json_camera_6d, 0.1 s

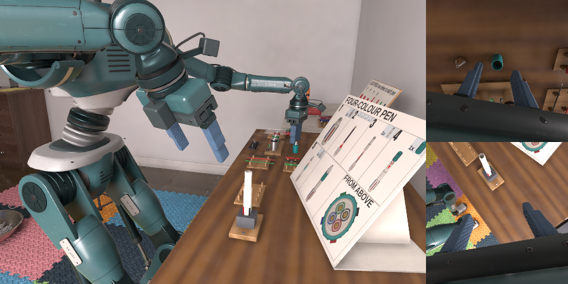R -21 8 485, 35 72 60, 74 18 -65, 80. L 325 -12 1177, -2 95 30, -55 24 -80, 46. Base. Camera 377, -1 -96 -28
{"right": {"position": [-0.021, 0.008, 0.485], "rotation": [0.579, -0.667, 0.468, 0.737, 0.183, -0.651], "gripper": 0.080}, "left": {"position": [0.325, -0.012, 1.177], "rotation": [0.833, 0.179, -0.524, -0.554, 0.241, -0.797], "gripper": 0.046}, "base": [0.000, 0.000, 0.000]}

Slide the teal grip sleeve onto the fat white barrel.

{"right": {"position": [-0.021, 0.008, 0.485], "rotation": [0.579, -0.667, 0.468, 0.737, 0.184, -0.650], "gripper": 0.080}, "left": {"position": [0.326, -0.005, 1.178], "rotation": [0.833, 0.178, -0.524, -0.553, 0.241, -0.797], "gripper": 0.031}, "base": [0.000, 0.000, 0.000]}
